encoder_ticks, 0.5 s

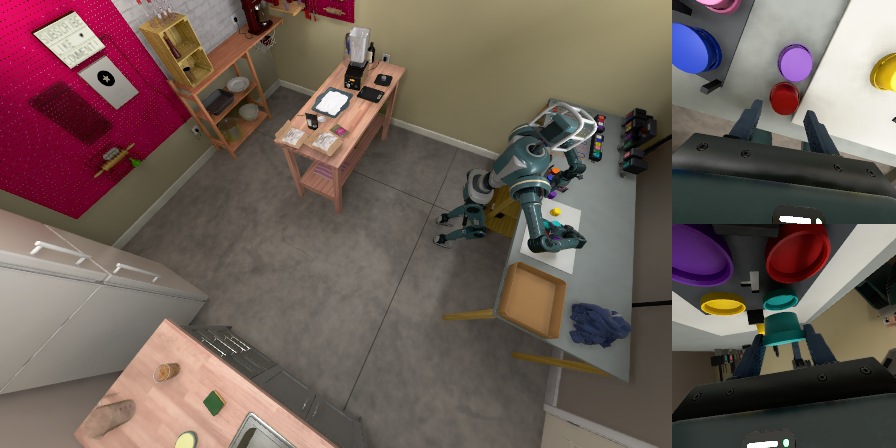R joints 58 81 -76 108 -43 58 -87, 373 -246 85, 0 81 -59, -100 -1 0, 54. L joints 77 28 -84 115 80 -94 80, 368 60 75, -1 -1 -100, -10 -100 1, 59. Torso joints 400. Base. Camera -783 -1209 1476, -15 39 -91, 96 28 -4
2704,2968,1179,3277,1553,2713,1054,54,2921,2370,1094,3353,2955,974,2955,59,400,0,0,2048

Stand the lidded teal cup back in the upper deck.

2685,2935,1167,3298,1520,2658,1078,44,2897,2369,1070,3347,2921,998,2907,59,400,0,0,2048
